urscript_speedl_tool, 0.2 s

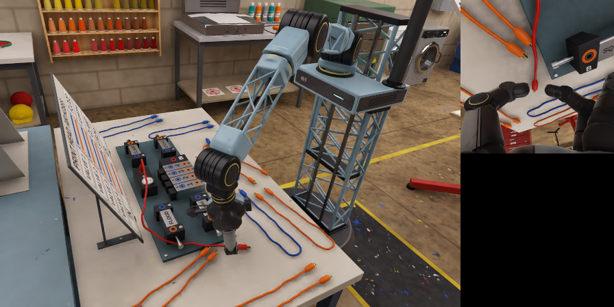R 66 699 646, 21 97 15, -4 -15 99, 27, tips 0 -26 157, 30 125 157, 0 24 160, -30 125 157. Base. Camera 746, 4 54 84, 100 -8 0

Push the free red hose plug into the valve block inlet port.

speedl(in_tool([-0.003, -0.011, 0.086, 0.02, -0.01, 0.07]), a=5)
rq_move(227)
set_thumb([0.000, 0.012, 0.000])
set_index([0.000, 0.000, 0.000])
set_middle([0.000, -0.012, 0.000])
set_ring([0.000, 0.000, 0.000])
set_base([0.000, 0.000, 0.00])
